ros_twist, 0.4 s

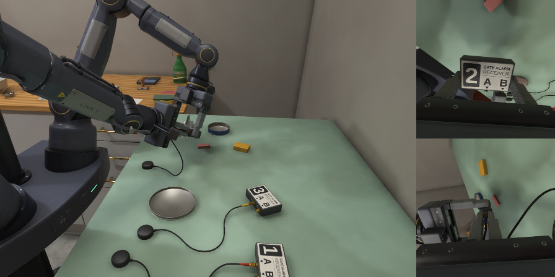R 425 175 119, 36 78 -50, -21 -46 -86, 8. L 411 217 106, -22 -45 -87, 90 -43 0, 84. Camera 640 -515 467, -18 87 -46, 98 21 1

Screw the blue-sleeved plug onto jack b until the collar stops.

right_twist: {linear: {x: 0.000, y: 0.001, z: 0.001}, angular: {x: 0.00, y: 0.02, z: -0.01}}
right_gripper: {position: 0.023}
left_twist: {linear: {x: 0.000, y: 0.000, z: 0.000}, angular: {x: 0.00, y: 0.00, z: 0.00}}
left_gripper: {position: 0.072}
